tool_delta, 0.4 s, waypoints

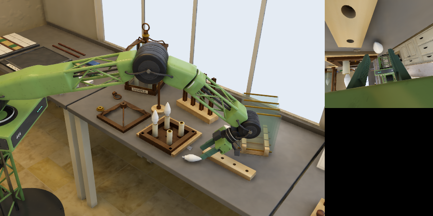R 186 977 1154, -71 69 8, -9 2 -100, 48. Base. Camera 1029, 1 54 84, 100 -2 0

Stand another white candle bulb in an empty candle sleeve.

R498497559499496503500 B500500500
